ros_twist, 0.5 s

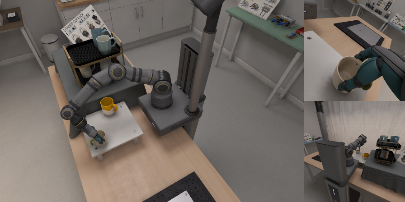R 481 50 180, -33 -6 -94, -19 98 0, 62, tips 14 0 105, 18 75 108, 3 74 105. Base. Camera 496 692 1095, -32 -59 -74, -88 48 -1

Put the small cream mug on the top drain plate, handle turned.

twist: {linear: {x: 0.022, y: -0.056, z: 0.165}, angular: {x: 0.00, y: 0.00, z: -0.26}}
gripper: {position: 0.048}
thumb: {thumb_x: 0.000, thumb_y: 0.000, thumb_z: 0.000}
index: {index_x: 0.000, index_y: 0.000, index_z: 0.000}
middle: {middle_x: 0.000, middle_y: 0.000, middle_z: 0.000}
cmd_vel: {linear: {x: 0.000, y: 0.000}, angular: {z: 0.000}}
